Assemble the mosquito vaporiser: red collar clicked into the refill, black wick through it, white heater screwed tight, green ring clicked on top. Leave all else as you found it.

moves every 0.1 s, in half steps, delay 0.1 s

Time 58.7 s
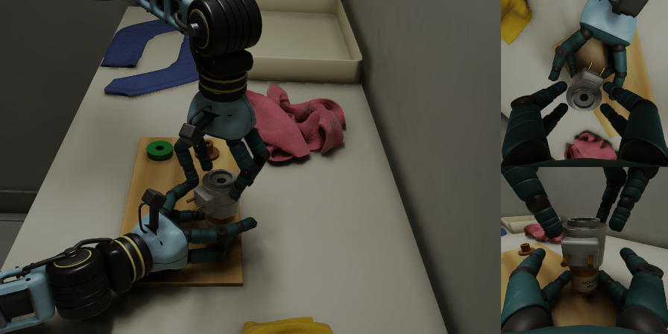C536 R491634407572507569569500428105t519437632i519558632m481525630r481474630e378631348 L492618408500600500407500536051t519534630i519467631m481466630r481533631e443565467

L498500500500366500500i500499500
L498500500500366498500
L498500500500366498500
L498498500500366500500
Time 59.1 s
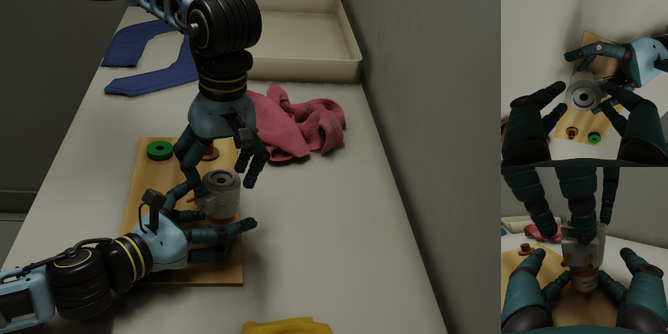C536 R491634407572507569569500428105t519437632i519558632m481525630r481474630e378631348 L492618408500600500415500447053t518535631i519466631m481466630r481534631e443565467

L498498500500366500500
L498498500500366500500e500508498
L498500500500366500500m500500501
L498500500500366500500
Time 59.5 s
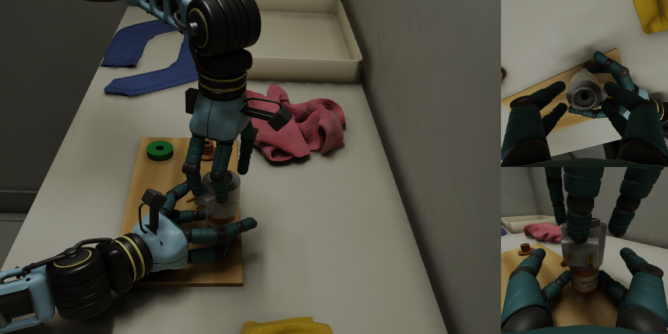C536 R491634407572507569569500428105t519437632i519558632m481525630r481474630e378631348 L492618408500600500482500402053t518535631i519466631m481465631r481534631e443566467

L498500500500366500500
L498498500502366500500
L498498500502366500500
L498498500500366500500
